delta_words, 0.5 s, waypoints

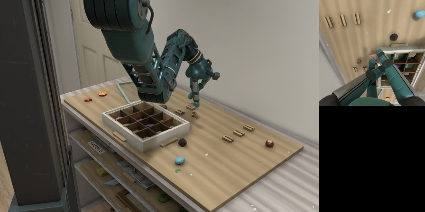R 146 515 1094, 5 100 2, -100 5 -6, 34, tips 0 35 135, 19 11 163, -16 9 162. Base. Camera 694, 0 45 90, 100 1 0

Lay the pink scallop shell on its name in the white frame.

R left 97 up 24 away 57 tipnear 1 cw 8 tipleft 2 close 15t500500500i481489493m515491495 B500500500
